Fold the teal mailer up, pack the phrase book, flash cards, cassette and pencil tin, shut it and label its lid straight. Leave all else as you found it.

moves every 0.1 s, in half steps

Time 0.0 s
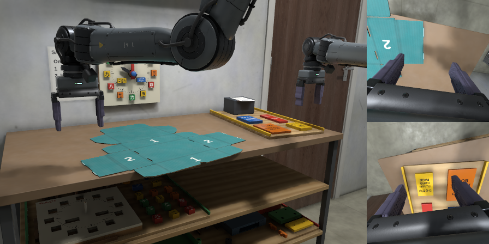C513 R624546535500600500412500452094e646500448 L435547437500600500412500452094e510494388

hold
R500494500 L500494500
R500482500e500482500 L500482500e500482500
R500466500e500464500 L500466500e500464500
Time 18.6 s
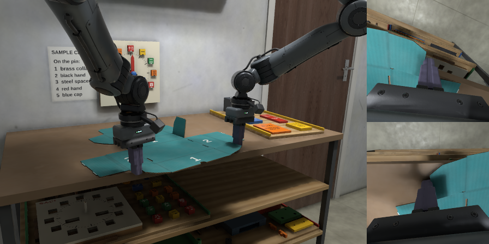C513 R548574490494600495422492438000e621473466 L472575431506600505422507438000e458469356

R478460482476500530500 L520460514524502470500
R471456475476500530500 L529454521524502470500
R463458469481500523500e492502480 L539456528517500476500
R453466462488500516500 L547464534512500484500
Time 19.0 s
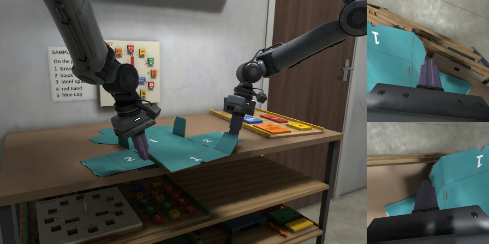C513 R542566485476595480426469441000e620473459 L478566435524595519426530440000e459466351

R452478464500500500500 L548478536500500500500
R451490462510500485500 L549490538490500515500
R451504465517500480500 L547506538483500520500
R457516467519500477500 L544518534481500523500
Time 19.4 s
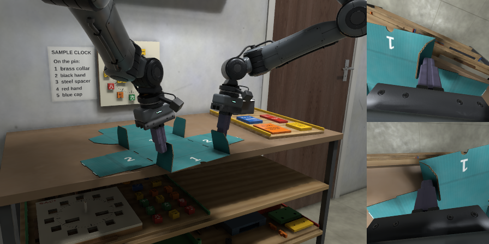C513 R531565477486598488423482439000e616474457 L489565443514598511423518438000e465471357

R467528471520500475500 L536528528480500525500
R475534477519500477500 L528534520481502523500
R483538486512500487500 L517536514488502516500
R488536489 L512536511
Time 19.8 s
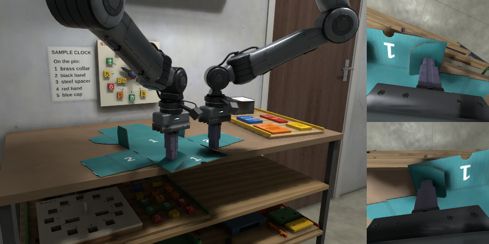C513 R526572473500600500422500437000e609478470 L494572448499600500421500438000e464477371

R493522493500502500500 L507522505
R496500495 L504500501
R490458493500500500500 L509458504
R491422491 L511422508
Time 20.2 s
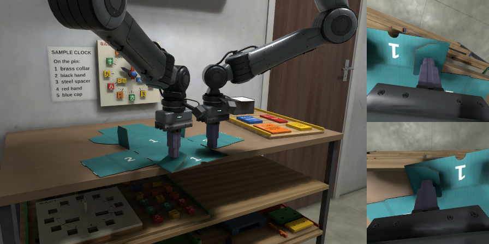C513 R524568471500600500422500438000e608479470 L496568449500600500421500438000e465478372

R512412511 L486412492
R538424537 L455424470
R552450562 L427450465
R552474582 L409474469
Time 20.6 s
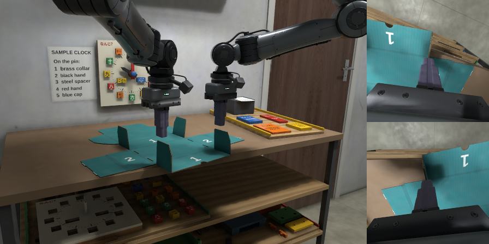C513 R532554481500600499422499438000e616475463 L485554444500600500421500438000e469474360

R546494594 L399494477
R542506596 L395506482e550502496
R542512599 L394512483e540508513
R541512598 L394512483e531512525
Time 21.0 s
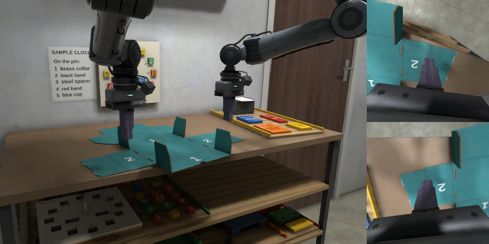C513 R542555502500600499422499438000e611476451 L462555439500600500421500438000e481473358

R541510598 L397510483e520516534
R542510596 L397510483e505518541
R539510597 L397510483e490518542
R537510590 L404510486e477516540
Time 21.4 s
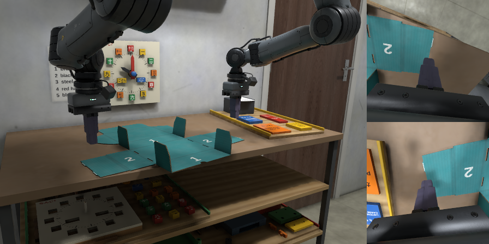C513 R551557523500600499422499438000e600480453 L439557436500600500421500438000e483477366

R522506555 L440506491e481508523
R507502517 Le493502507
R503500500
hold
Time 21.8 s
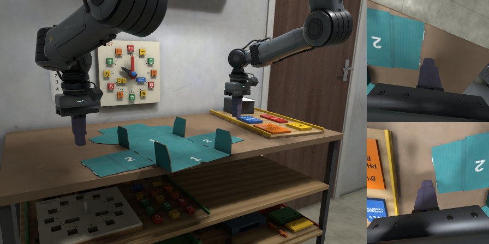C513 R553558528500600499422500438000e597481456 L435558435500600500421500438000e481478369

R497504500 L499504502500498500500
R496536499 L503536502
R494566498500498500500e532496548 L507566500
R494574498 L507574497
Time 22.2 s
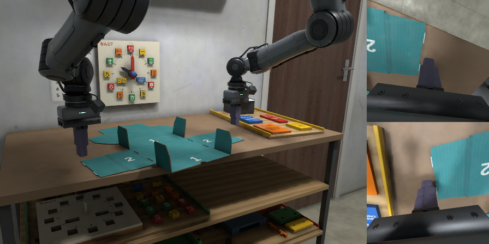C513 R552567527500600499422500437000e601480462 L435567435500600500422500437000e475477367

R494564498 L506566499500498500500
R494546498 L504546501
R494530498 L505530503
R492514494 L508514506
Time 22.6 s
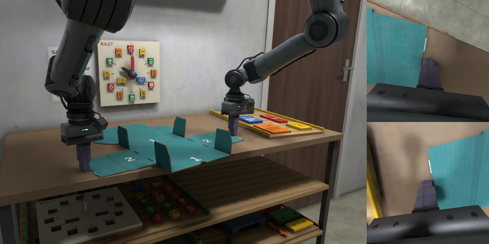C513 R550577527500600500422500437000e602480468 L436576435500600500423500437000e470477368

R490504490 L513504509
R491502491
R495500494 L510502507
R495492494 L507492505
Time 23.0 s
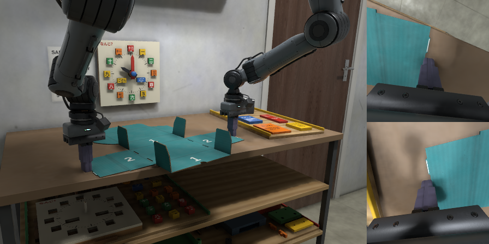C513 R549576526500600500422500437000e602480468 L437576436500600499423499437000e470477368

R495480494 L508480506
R491470491 L510470507
R488466489 L512468511
R488472489 L515472510
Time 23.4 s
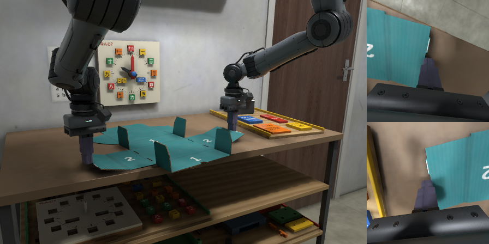C513 R549570526501600500422501437000e602480465 L438570437499600499423499437000e473477367

R491486491 L511484508
R507522505 L495520494
R520550514 L480550483
R508540506 L492542494
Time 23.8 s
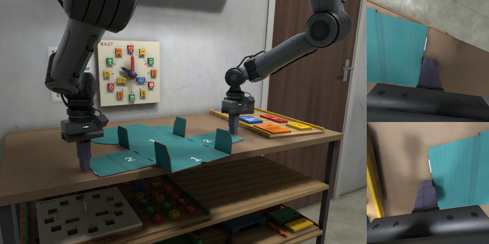C513 R551576527500600500422500437000e602480467 L436576435500600500422500437000e471477367

R487512493499500502500 L510514510503500500500
R482486487491500509500 L517486514509500491500
R487468488484500518500 L515468510514500483500
R477456481481498523500 L523456519519500477500
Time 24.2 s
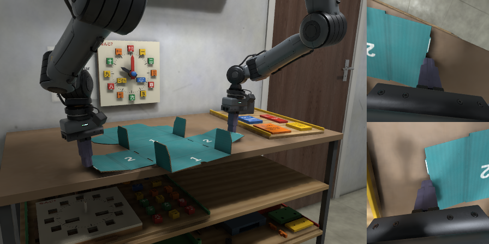C513 R549572526492599493422489438000e598481464 L438572437508600506423510437000e474478368

R470454474482498522500 L531452525519500477500
R460458464487500518500 L543456533514500483500
R451466455492500511500 L554464541508500489500
R441484448499498502500 L563480550502500497500
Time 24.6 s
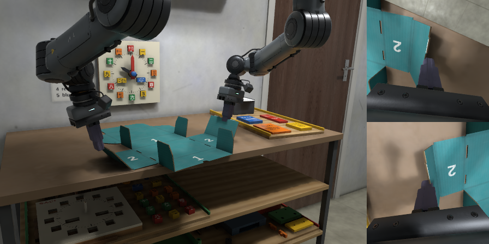C513 R540563519482597486424477439000e584482456 L446563443517598514424522438000e482480374

R447490457507500490500 L556490545494500508500
R449502458510500485500 L555504544490500515500
R450516460513500485500 L550516540486500517500
R460526467513500485500 L540526531487500515500
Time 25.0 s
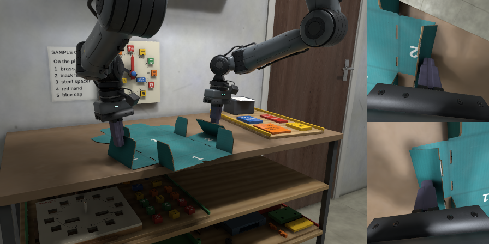C513 R529564510494600495423492437000e595481458 L457564453507600505423508437000e481479373

R473530476512500487500 L531532522490500515500
R481530482506500492500 L519530511493500510500
R491524489502500497500 L506524502497500505500
R515500510 L484500484499500502500
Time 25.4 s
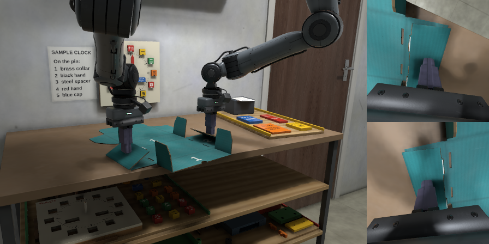C513 R527570508500600499422499437000e599481467 L460570455500600500422500437000e472479374

R541478532 L458480465
R559484545 L443484452
R557504543 L444502455
R532536528 L469536475
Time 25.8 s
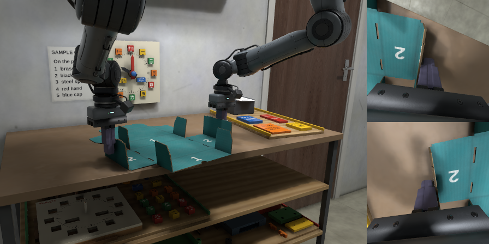C513 R538568517499600499422499437000e601480464 L449568446500600500422500437000e474478369

R504558505 L494560498
R487546491 L512546511
R482520484 L518520516
R485504487 L515504510
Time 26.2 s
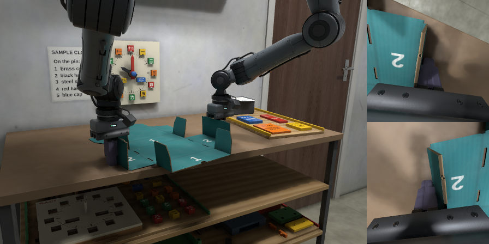C513 R535576515500600499422499437000e600481469 L452576448500600500422500437000e470478372

L507500505
Le493500500
hold
hold
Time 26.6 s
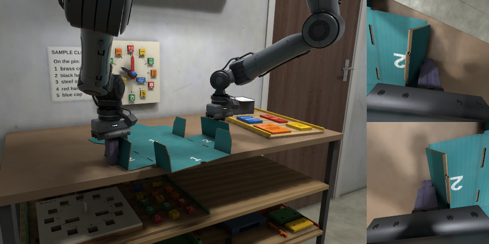C513 R535576515500600499422499437000e600481469 L452577448500600500422500437000e469478372

hold
L502498501
R498494499 L502492501
R497484498 L503484502
R495472497500500500500 L507472505
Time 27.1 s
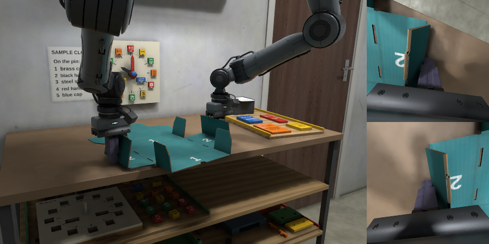C513 R535574514500600499422499437000e600481468 L452574448500600500422500437000e470478371

R490460493 L510462507
R485454487 L516456512
R477452481 L522452518
R469454475 L531452525
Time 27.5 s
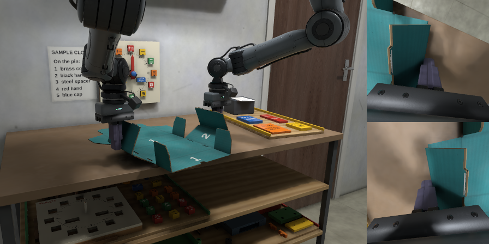C513 R532564512500600500422500437000e601481464 L455564450500600500422499437000e474478370

R462458470 L538458532
R455466463 L545468537
R449476458 L551478542
R445490456 L556490545
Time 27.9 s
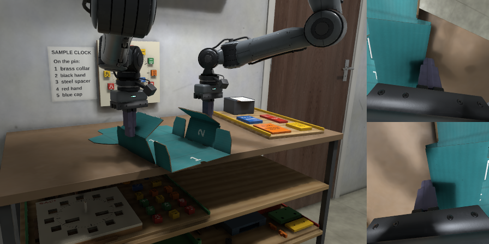C513 R522557504500600500422500437000e599481462 L465557458500600500422500437000e478480373

R447496457 L553496543
R467504471 L533500526
R493506495 L505500503
R535504527 L467502474
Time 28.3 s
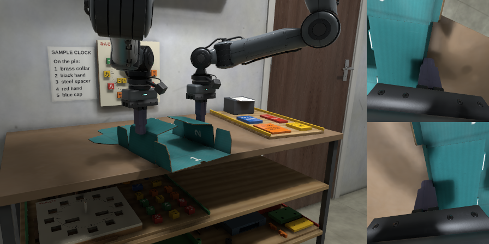C513 R518558501500600499422500437000e596482464 L469557462500600500422500437000e477481377

R565502554500498500500 L436502449
R573494557500490500500 L429492442501506498500
R560480547500482500500 L440474453503516500500
R535466527501474498500 L465452473504524501500
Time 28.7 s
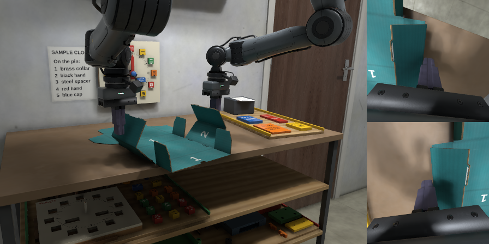C513 R532555512500600499429499430000e599481458 L456554451501600502418502443000e483479371

R510456510501466498500 L489436492507532500500
R500452503500462497500 L505434506507536500500
R499452502500462497500 L515442513507536500540
R493456503500462500500 L527458521507536500540
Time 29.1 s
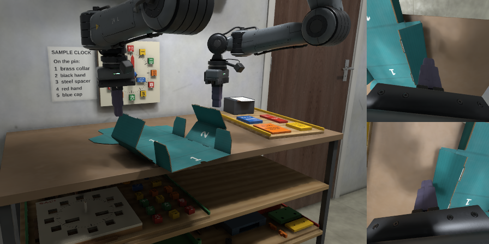C513 R532544512501600500452500413000e595481453 L457540452502600508406505467000e499478377

R488464503500462500500e456502486 L542474530506536499540
R479472505500462497500 L553486540506536499540e497504518
R471478509500462497540 L558492546507536500531
R463486510500462500540 L558500546508536499500
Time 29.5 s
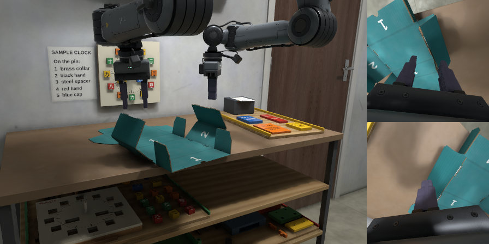C513 R527538514502600500479500402000e585481452 L469537461505599512400505495049e499479379

R456494510500462500540 L559506545507536497500
R455496515500462497540 L558512546508534499500
R454498514500464497540 L558518546508534499500
R450500508500464500540 L554524541507536497500
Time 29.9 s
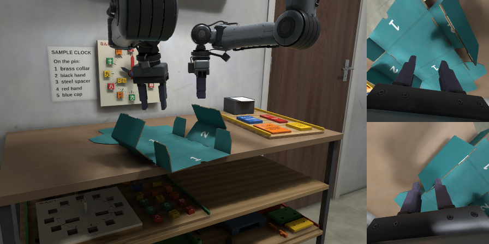C513 R516538516503600500508500400038e578482459 L482541471509598515403506522049e486481380

R453502508500462500540 L557528543507536497500
R454506506500462500540 L556530542508536499500
R452508502500462500533 L550532540508536499500
R454512499500462500500 L546538535508536499500
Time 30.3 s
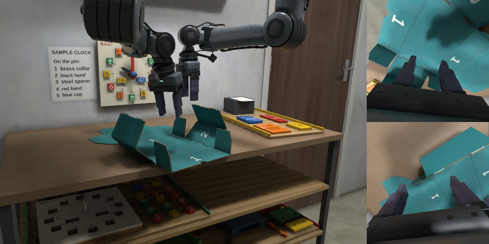C513 R506539517503600501536500407092e572482467 L493548480515597517412505548049e472482387

R454512499500462500500 L541544532510536497500
R452512498498462499500 L528554523508536499500
R455512497498466499500 L518562516508534499500
R472508497500480500500 L515570510507532497500
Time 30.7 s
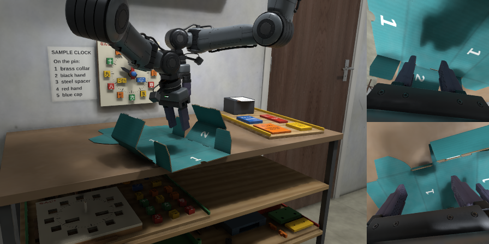C513 R496542517504600502559499420092e567481476 L499560484520596518429502570049e462481396

R493502500 L513572509507530497500
L508566506506518499500
R500500500500500500500 L502554501503506500500
L500536500
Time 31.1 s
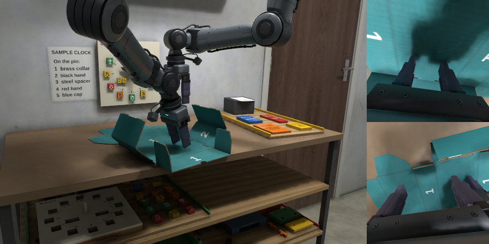C513 R496542517504600502560500420092e567481478 L501574485523596518437500578049e460480402

L500520500
L502512501
L502516501
L502520501
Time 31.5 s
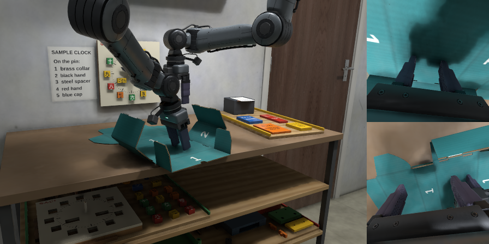C513 R496542517503600502560500420092e567481478 L501575486523596518437500578048e461480403

L503526502
hold
hold
R503498502
hold
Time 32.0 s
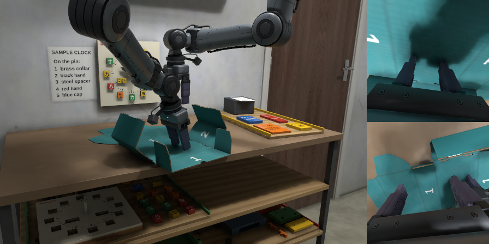C513 R496542517503600502560500420092e567481478 L501575486522596518437500578048e461480404

hold
hold
R502498504
R504496505
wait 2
R503500502
hold
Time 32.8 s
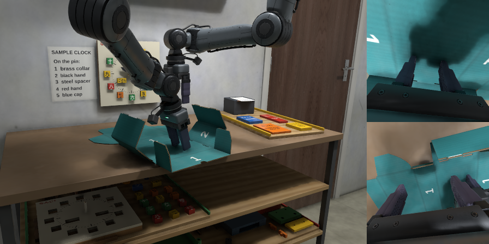C513 R496542517503600502560500420092e567481477 L501575486522596518437500578048e461480404

R503520510500498500500
R505556521
R509578529501496498500
R511582525
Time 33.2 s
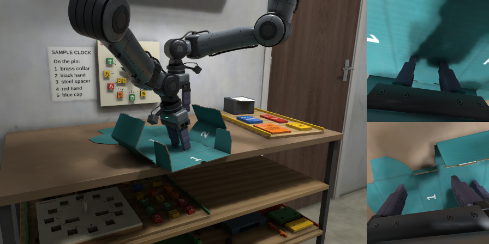C513 R497552520504600502562499421092e570480489 L501575486522596518437500578048e461480404

R510580517500498500500
R511578513500496500500
R513558507
R517526497
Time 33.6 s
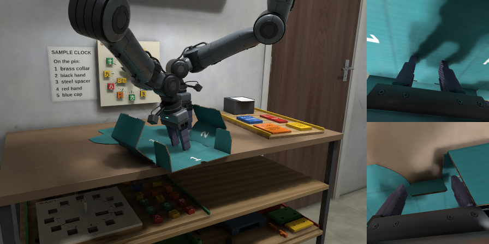C513 R499568523505600502563499423092e571477498 L501575486522596518437500578048e461480404

R515504489502500501500
R513494489
R510490493
R513490492
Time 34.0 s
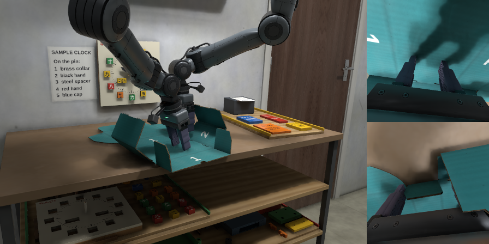C513 R500568521504600504563501423093e574478497 L501575486522596518437500578048e461480404

R513488489
R515488486
R519486484
R521486481
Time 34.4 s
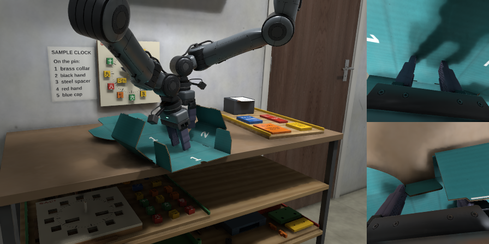C513 R501564519503600504563501423094e577479495 L501575486522596518437500578048e461480403

R523486477
R529484474
R533484467
R537488462
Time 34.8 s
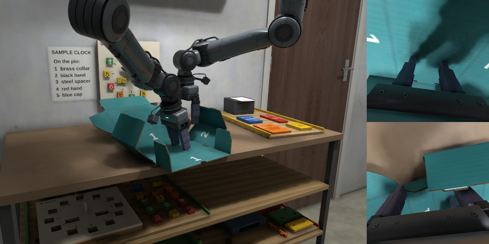C513 R505559515502600505563502423094e582480490 L501575486522596518437500578048e461480403

R540492457
R544496455
R546504452
R544512455
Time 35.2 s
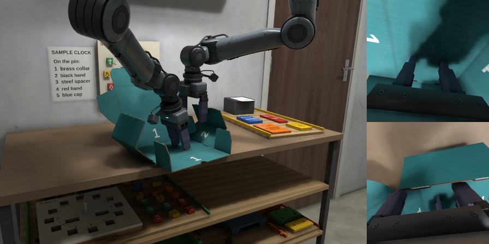C513 R511556507502600505563503423093e590481484 L501575486522596518437500578048e461480404

R534516466
R520514482
hold
R508510499496500495500
